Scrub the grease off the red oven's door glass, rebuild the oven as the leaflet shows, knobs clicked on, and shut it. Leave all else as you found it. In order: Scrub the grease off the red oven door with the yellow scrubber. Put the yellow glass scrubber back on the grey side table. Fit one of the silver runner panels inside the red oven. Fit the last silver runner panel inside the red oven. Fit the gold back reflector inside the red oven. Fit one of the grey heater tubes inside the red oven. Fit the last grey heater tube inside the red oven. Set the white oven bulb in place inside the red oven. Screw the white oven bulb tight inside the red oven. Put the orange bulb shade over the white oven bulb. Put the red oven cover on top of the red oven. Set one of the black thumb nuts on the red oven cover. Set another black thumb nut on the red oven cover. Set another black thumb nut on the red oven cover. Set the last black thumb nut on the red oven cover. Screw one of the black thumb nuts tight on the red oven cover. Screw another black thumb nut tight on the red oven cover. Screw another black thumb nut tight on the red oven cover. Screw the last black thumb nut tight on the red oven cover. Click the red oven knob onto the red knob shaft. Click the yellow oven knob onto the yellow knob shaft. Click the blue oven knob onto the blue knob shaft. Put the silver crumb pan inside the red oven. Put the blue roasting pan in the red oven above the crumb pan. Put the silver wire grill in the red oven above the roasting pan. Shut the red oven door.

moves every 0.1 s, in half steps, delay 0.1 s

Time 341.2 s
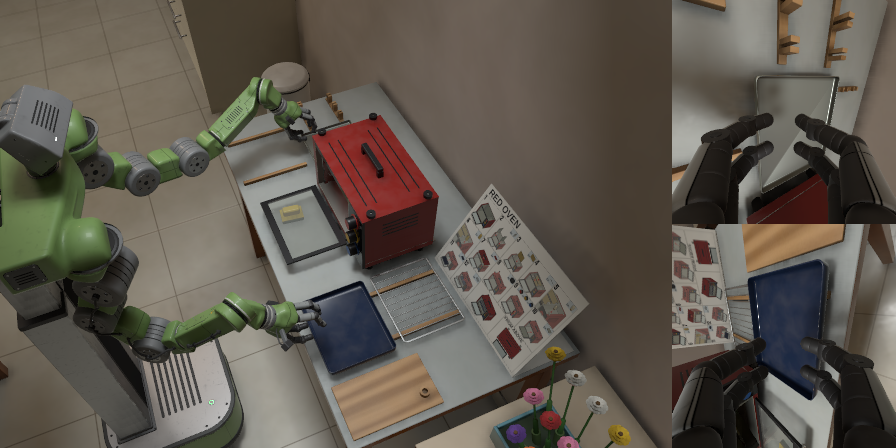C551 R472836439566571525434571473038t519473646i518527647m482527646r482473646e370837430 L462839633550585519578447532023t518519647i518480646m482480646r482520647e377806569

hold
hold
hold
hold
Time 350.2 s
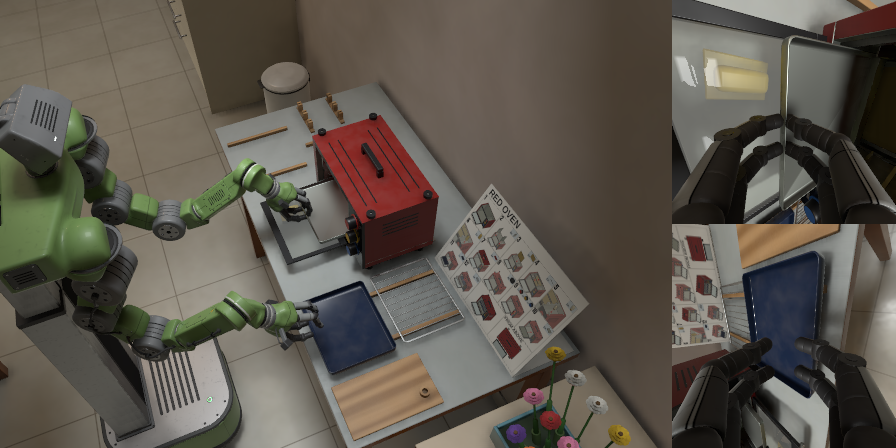C551 R472839438563573525432568473024t519480647i518520646m482520647r482480647e369837431 L466843543553583517577445531000t518506646i518492644m482493645r482507646e366830527

R498570498489500527500 L563498528
R500562500493500518500 L553500522500502498500
R502544502497500507500 L547500519
R500522502 L536500517500500500500
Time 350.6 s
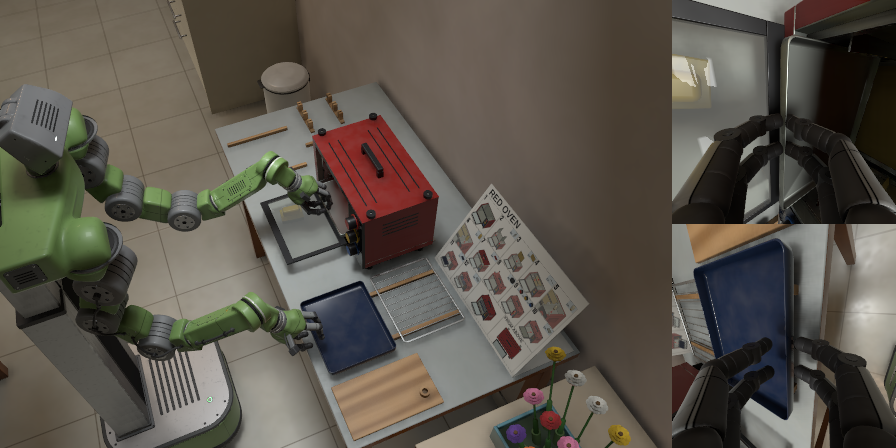C551 R472853438550584520422554469024t519480647i518520646m482520647r482480647e373837431 L480843549553583517578445531000t518505646i518492644m482493645r482506646e377823530

L527500513
L513500506500500500500
L504498501
hold
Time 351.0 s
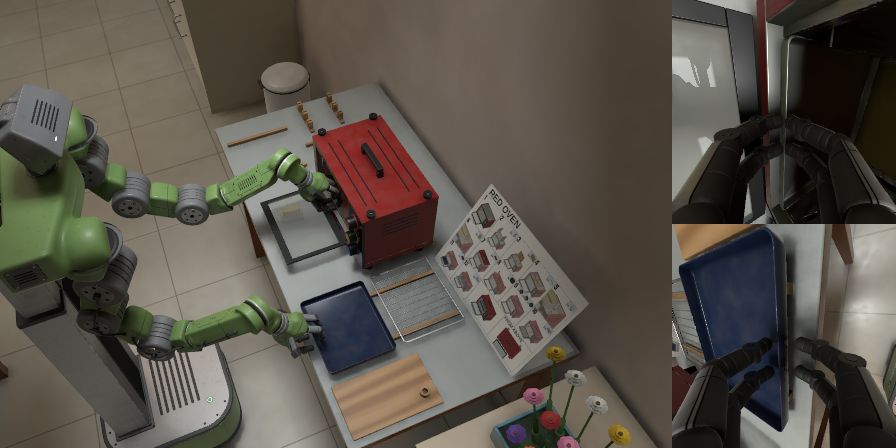C551 R472856438550585520421553469024t519480647i518520646m482520647r482480647e372837431 L487844552552584517578446531000t518505646i518492644m482493645r482506646e383819531

hold
Rt500503500i500498500m500497500r500503500 Lt500473482i500534479m500535476r500462472
R498500502500502502500t500505500i500495500m500495500r500505500 L496496501t500490495i500513495m500513494r500485493
Rt500505500r500505500 Lt500501500i500500501m500499500r500501500
R498498500500498500500t500505500i500495500m500495500r500505500 Lt500501500i500499500r500501500
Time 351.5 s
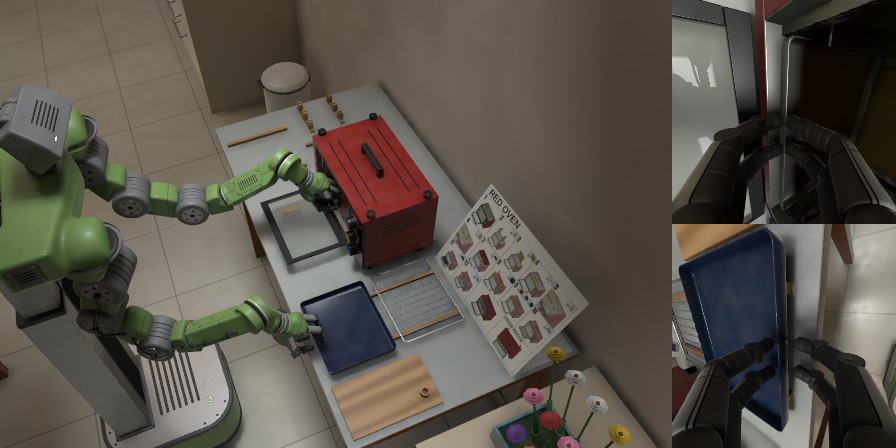C551 R472856438549585520421553469020t519482647i518518646m482518647r482482647e372837431 L487844552552584516578446531000t518506646i518492645m482492645r482507646e383819531

Rt500505500i500495500m500495500r500505500 Lt500500499i500498500m500498500r500501499
Rt500505500i500495500m500495500r500505500 L496494499t500500499i500498499m500498500r500501499
Rt500505500i500495500m500495500r500505500 L491484496t500505499i500494500m500494500r500506499
Rt500505500i500495500m500495500r500505500 L482472493t500509500i500490501m500491501r500509500
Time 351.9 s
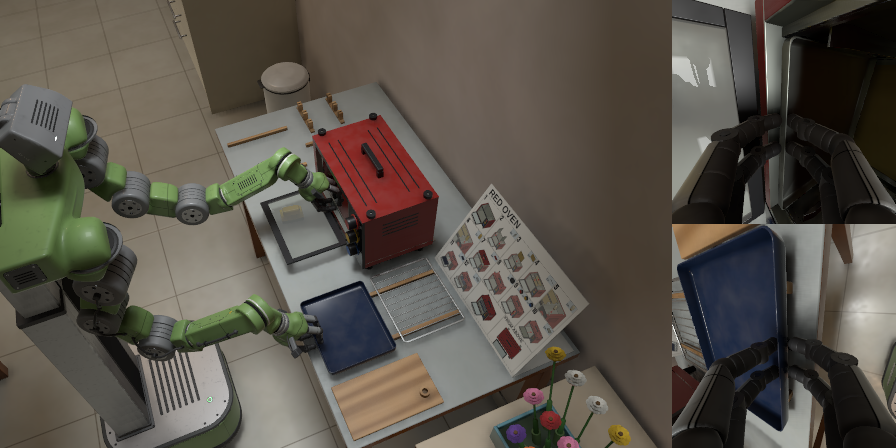C551 R472856438549585520421553469007t519489647i518512647m482512647r482488647e372837431 L487844552552584517578446531004t518509646i518489645m482489645r482510646e383819531

Rt500501500i500495500m500500499r500506500 L461466487i500492501m500493501
Rt500507497i500491496m500490496r500510496 L436466486i500497501m500497501r500504500
Rt500521488i500471483m500470483r500529482 L414468500r500501500
Rt500533477i500457466m500457467r500542465 L402466521502498500500
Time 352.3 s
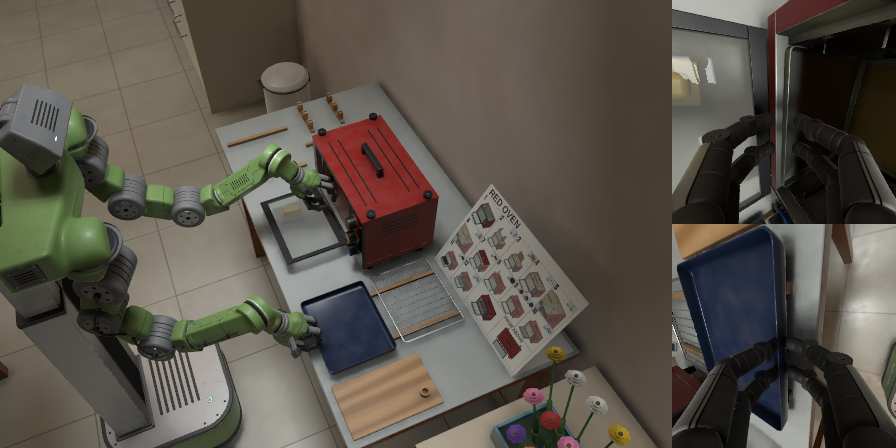C551 R472856438549585520421553469003t519491647i518510647m482510646r482492648e372837431 L479837549552583517578445531021t518518646i518481646m482482646r482518646e379821530

R498498500500500498500t500535474i500454461m500454462r500546459 L394466541
Ri500455462 L388466552502500498500
Ri500456463m500456463 L384466555502500498500
R498494500 L382466556502498500500
